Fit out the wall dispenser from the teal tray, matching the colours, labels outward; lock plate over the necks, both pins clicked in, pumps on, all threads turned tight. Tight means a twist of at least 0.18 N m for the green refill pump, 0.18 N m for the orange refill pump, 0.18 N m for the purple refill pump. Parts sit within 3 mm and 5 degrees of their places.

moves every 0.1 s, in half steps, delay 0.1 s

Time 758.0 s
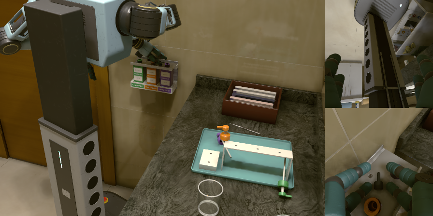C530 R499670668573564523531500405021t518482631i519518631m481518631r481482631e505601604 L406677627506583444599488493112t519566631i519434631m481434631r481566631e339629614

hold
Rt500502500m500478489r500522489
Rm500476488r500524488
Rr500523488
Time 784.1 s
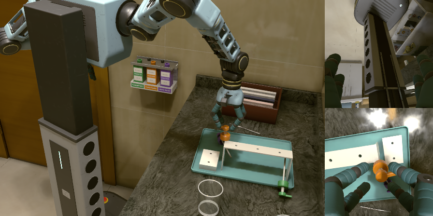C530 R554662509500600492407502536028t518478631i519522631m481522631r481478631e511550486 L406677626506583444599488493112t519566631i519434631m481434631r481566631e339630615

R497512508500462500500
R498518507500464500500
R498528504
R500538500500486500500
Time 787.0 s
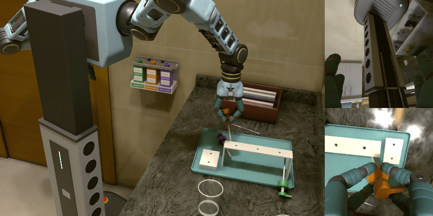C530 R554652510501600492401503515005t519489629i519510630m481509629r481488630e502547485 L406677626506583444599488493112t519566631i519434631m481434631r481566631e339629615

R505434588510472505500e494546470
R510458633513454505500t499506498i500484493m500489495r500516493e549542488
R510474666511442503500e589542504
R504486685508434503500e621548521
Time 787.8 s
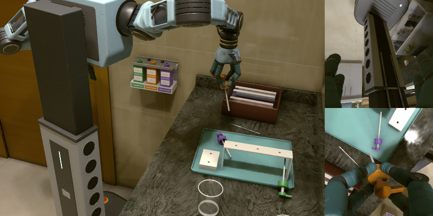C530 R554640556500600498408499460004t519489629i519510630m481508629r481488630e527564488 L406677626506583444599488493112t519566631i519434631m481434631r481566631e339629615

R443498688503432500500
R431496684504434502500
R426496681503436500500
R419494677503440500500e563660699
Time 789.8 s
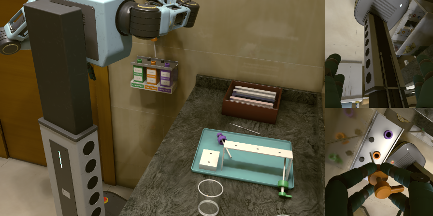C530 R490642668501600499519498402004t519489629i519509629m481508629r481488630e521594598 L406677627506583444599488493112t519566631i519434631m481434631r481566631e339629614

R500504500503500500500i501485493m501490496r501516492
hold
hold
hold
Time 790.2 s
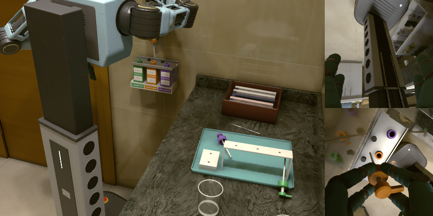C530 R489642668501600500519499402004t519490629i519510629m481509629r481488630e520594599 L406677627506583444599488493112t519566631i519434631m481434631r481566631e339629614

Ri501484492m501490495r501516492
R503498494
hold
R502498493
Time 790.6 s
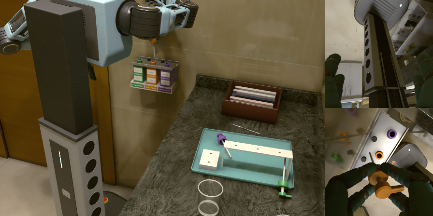C530 R490642668501600500519500402004t519490629i519510629m481508629r481488630e521594598 L406677627506583444599488493112t519566631i519434631m481434631r481566631e339629614

Ri501484492m501490496r501516492
Ri501485492m501490496r501516492
Ri501484492m501490496r501516492
Ri501484492m501490496r501516492
Ri501484492m501490496r501516492
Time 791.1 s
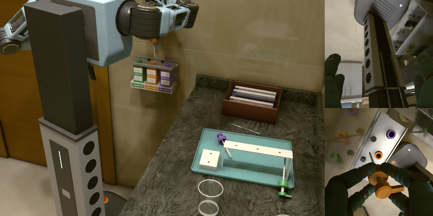C530 R490642667501600500519499402004t519490629i519510629m481509629r481488630e521594598 L406677627506583444599488493112t519566631i519434631m481434631r481566631e339629614

R500498494501508501500i501485492m501490495r501516492
R499496490501522504500i501485492m501490495r501516492
R496494484501542507500i501484492m501490495r501516492
R494494479498564510500i501484492m501490496r501516492
R492494474495582513500i501485493m501490496r501516492
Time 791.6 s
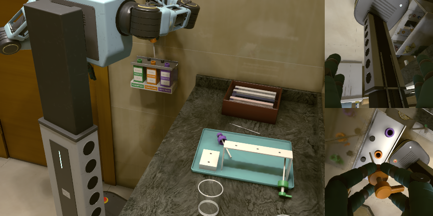C530 R489642666498600500506500400004t519490629i519510629m481508629r481488630e523595597 L406677627506583444599488493112t519566631i519434631m481434631r481566631e339629614

R491494473494596514500i501485493m501490496r501516492
R491494476492602515500i501485493m501490496r501516492
R495494480492604515500i501484492m502490496r501516492
R499494487494604517500i501484492m502490496r501516492
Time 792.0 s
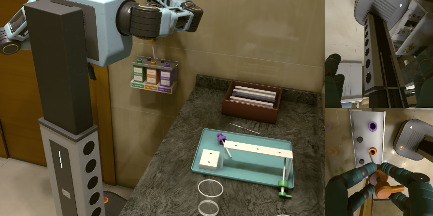C530 R488641663491600500458496409004t519490629i519510629m481509629r481488630e526598594 L406677627506583444599488493112t519566631i519434631m481434631r481566631e339629614

R502494493494606517500i501484492m502490496r501516492
R506494500494606517500i502484492m502490496r502516492
R508494506492606515500i502484492m502490496r502516492
R509494513494604517500i502484492m502490496r502516492e505520490
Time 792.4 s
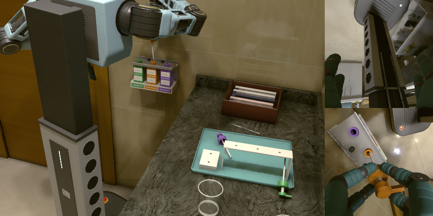C530 R488640662484599504417488446004t519490629i519510629m481509629r481488630e528601592 L406677627506583444599488493112t519566631i519434631m481434631r481566631e339629614

R511494517494600517500i502484492m502490495r502516492
R512498516495588515500i502484492m502490496r502516492
R512502513495570513500i502484492m502490496r502516492
R510504510498550510500i502484492m502490496r502516492
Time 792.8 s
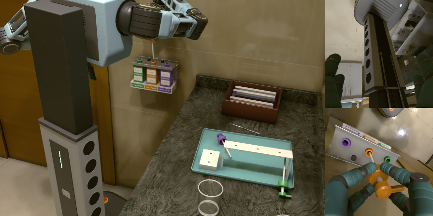C530 R489640665479597510402480494004t519490629i519510629m481509629r481488630e529603590 L406677627506583444599488493112t519566631i519434631m481434631r481566631e339629614

Ri502484492m502490496r502516492
R501502501500514503500i502484492m502490496r502516492
Ri502484492m502490496r502516492
R500500497i502484492m502490495r502516492
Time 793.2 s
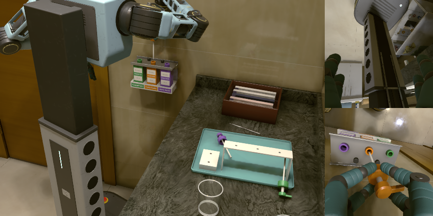C530 R490640667478597513403476511004t519490629i519510629m481509630r481488630e529604590 L406677627506583444599488493112t519566631i519434631m481434631r481566631e339629614

Ri502484492m502490495r502516492
Ri502484492m502490496r502516492
R500502497i502484492m502490496r502517492
R499512499501500499500i502484492m502490496r502517492
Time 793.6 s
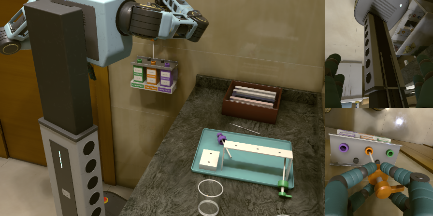C530 R490641667478597513403476511004t519490629i519510629m481509629r481488630e529604590 L406677627506583444599488493112t519566631i519434631m481434631r481566631e339629614

R497520500i502484492m502490495r502517491
R497528500i502484492m502490495r502516491
R499536499i502484492m502490495r502516491
R500548497i502484492m502490496r502516492
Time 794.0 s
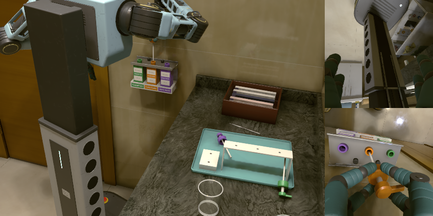C530 R490645667478597513403477511004t519490629i519510629m481509629r481489629e529606590 L406677627506583444599488493112t519566631i519434631m481434631r481566631e339629614

R502558496i502484492m502490496r502516492
R502566496i502484492m502490496r502516492
R502570496i502484492m502490495r502516492
R500572497i502484492m502490495r502516492
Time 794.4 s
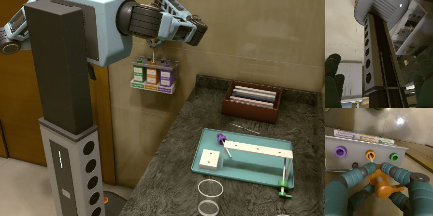C530 R490653667478597513403477511004t519490629i519510629m481509629r481489629e528610588 L406677627506583444599488493112t519566631i519434631m481434631r481566631e339629614

R500572497i502484492m502490495r502516492
R500566497i502484492m502490496r502516492
R500554497i502484492m502490496r502516492
Ri502484492m502490496r502516492
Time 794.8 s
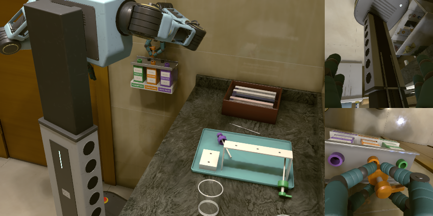C530 R490664667478597513403477511004t519490629i519510629m481509629r481489629e527614587 L406677627506583444599488493112t519566631i519434631m481434631r481566631e339629614

Ri502484492m502490496r502516492
Ri502484492m502490496r502516492
Ri502484492m502490496r502516492
R500500497i502484492m502490496r502516492
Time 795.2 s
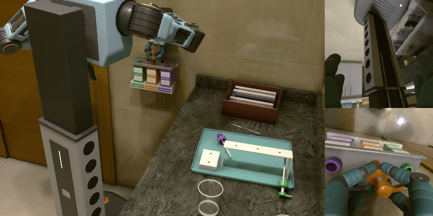C530 R490667667478597514403477511004t519490629i519510629m481509629r481489629e526615587 L406677627506583444599488493112t519566631i519434631m481434631r481566631e339629614

Ri502484492m502490496r502516492
Ri502484492m502490496r502516492
Ri502484492m502490496r502516492
Ri502484491m502490495r502516492
Ri502484491m502490495r502516492
R499498499i502484492m503490495r502516492
Ri502484492m503490496r502516492
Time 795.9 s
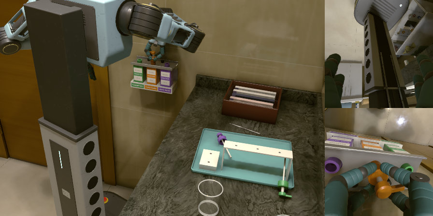C530 R490667667478597514403477511001t519490629i519507628m481508629r481491628e526615587 L406677627506583444599488493112t519566631i519434631m481434631r481566631e339629614

Rt500508497i500487494m500487493r500514494
R500498497m500486493
Rr500512495
hold
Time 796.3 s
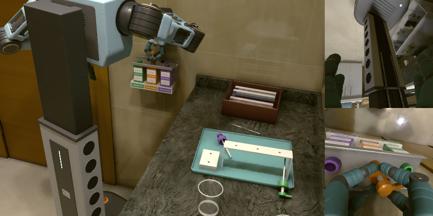C530 R490667667478597514403477511000t520492628i519508629m481507629r481492628e526615587 L406677627506583444599488493112t519566631i519434631m481434631r481566631e339629614

R502502496
R503506494
R502510496
R502512496t499504498i500488494m500490495r500511495
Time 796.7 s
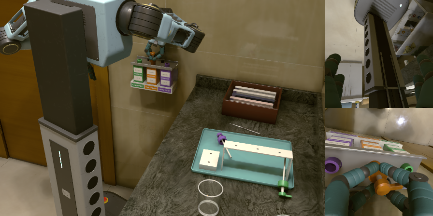C530 R490667667478597514403477511000t520493628i519508629m481506628r481492628e526615587 L406677627506583444599488493112t519566631i519434631m481434631r481566631e339629614

R500498497t499503499
Ri500489495m500492496r500511495
hold
hold
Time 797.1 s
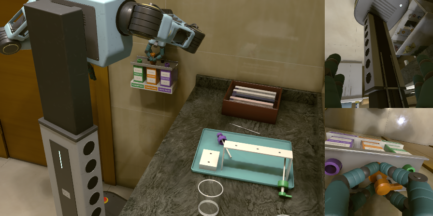C530 R490668667479597514403477511000t520493628i519507629m481504627r481491629e526615587 L406677627506583444599488493112t519566631i519434631m481434631r481566631e339629614

hold
hold
Rt499502500i500491496m500495498r500509496
R501498499t499501500i500493497m500496499r500507497
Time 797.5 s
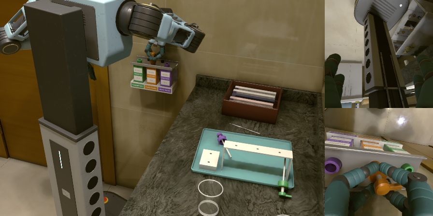C530 R490667667479597514403477511000t520493628i519507629m481504627r481491629e526615587 L406677627506583444599488493112t519566631i519434631m481434631r481566631e339629614

R502496496t499500500i500495497m500498499r500506497
R503494497t499499500i500497498m500500501r500504498
R506496495t499497501i500499499m500502501r500501499
R507496496m500503501
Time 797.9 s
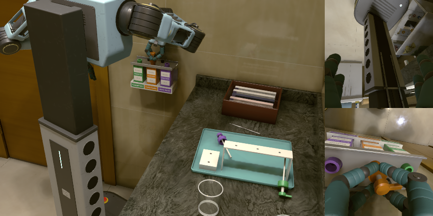C530 R490667667478597514403477511000t519492628i519507629m481505628r481491629e526615587 L406677627506583444599488493112t519566631i519434631m481434631r481566631e339629614

R506498497t499499501i500497499m500499500r500503499
Rt499502499i500494497m500496498r500507497
Rt500504498i500492496m500493497r500509496
Ri500493496m500494497
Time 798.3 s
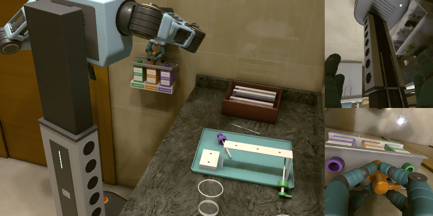C530 R491667667478597513403477511000t519491629i519507629m481505628r481491629e527614587 L406677627506583444599488493112t519566631i519434631m481434631r481566631e339629614

Rt500501500i500497498m500499499r500504498
Ri500496498m500499499
R500500497i500495498m500498499r500505498
R500504497
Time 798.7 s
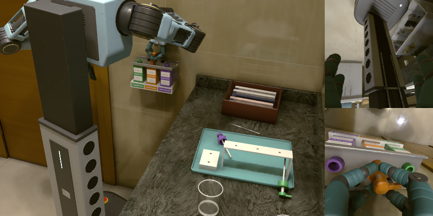C530 R491667667478597514403477511000t519492629i519507629m481505628r481491629e527614587 L406677627506583444599488493112t519566631i519434631m481434631r481566631e339629614

R500508497
R500514497501500499500i500496498
R500498497i500495498
R500496497500500500500t499501500
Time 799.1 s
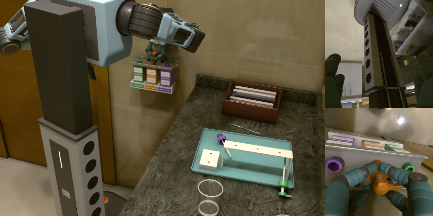C530 R491667667479597514403477511000t519492629i519507629m481505628r481491629e527615587 L406677627506583444599488493112t519566631i519434631m481434631r481566631e339629614

Rr500506498
hold
hold
hold
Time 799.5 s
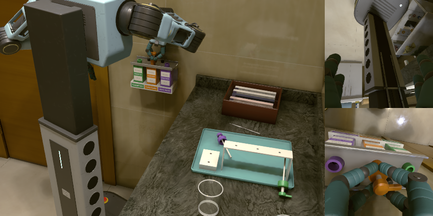C530 R491667667479597514403477511000t519492629i519507629m481505628r481491630e527614587 L406677627506583444599488493112t519566631i519434631m481434631r481566631e339629614

R500496497t500499500i500499499m500501500r500502499
R500496497t500498501m500502501r500501499
R502496496t500497501i500501500r500500499
Rt500498501i500499500
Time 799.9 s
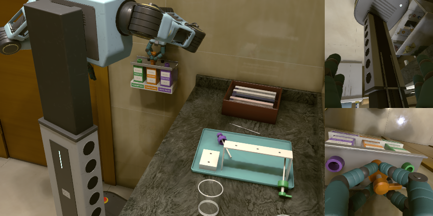C530 R491666667479597514403477511000t519491629i519507629m481507629r481490629e527614587 L406677627506583444599488493112t519566631i519434631m481434631r481566631e339629614

Rt499500500m500499500r500502499
R503498497t500502499i500496498m500497498r500505498
Rt500498501i500505502m500505502r500497502
Rt500497502
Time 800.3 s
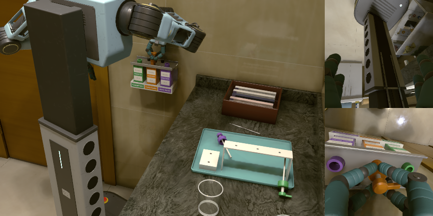C530 R491666667478597514403477511000t519491629i519506629m481507629r481492629e527614587 L406677627506583444599488493112t519566631i519434631m481434631r481566631e339629614

hold
Rr500498501
hold
Rt500492500i500509500m500509500r500491500
R500498497t500487500i500514500m500514500r500487500
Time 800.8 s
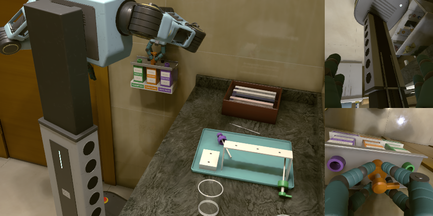C530 R491666667479597514403477511011t519486631i519513631m481513631r481487631e527614587 L406677627506583444599488493112t519566631i519434631m481434631r481566631e339629614

R500496497i500512500
hold
R500498497499502499500
R500502497495504491500
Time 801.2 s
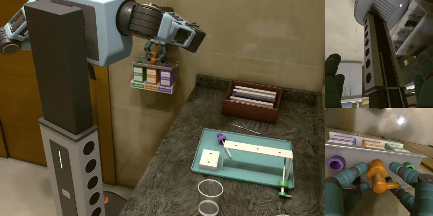C530 R491666667479597514403477511033t519475631i519524631m481525631r481476631e527614587 L406677627506583444599488493112t519566631i519434631m481434631r481566631e339629614

R499506499489508485500
R497508500487510480500
R497508500485512478500
R496510498487510480500
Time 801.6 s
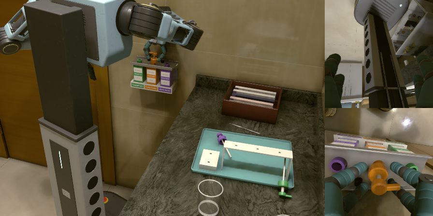C530 R491667667489599507402488518034t519475631i519525631m481525631r481475631e524612591 L406677627506583444599488493112t519566631i519434631m481434631r481566631e339629614

R496512498489510483500
R499514499489508485500
R499512499489508485500
R499510499492506488500
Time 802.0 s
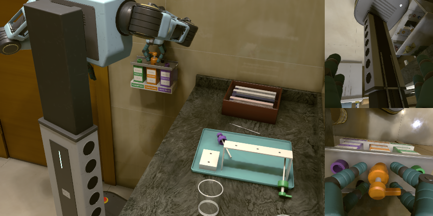C530 R491670668497600502403497523034t519475631i519525631m481525631r481475631e519611594 L406677627506583444599488493112t519566631i519434631m481434631r481566631e339629614

hold
hold
R500500497
hold
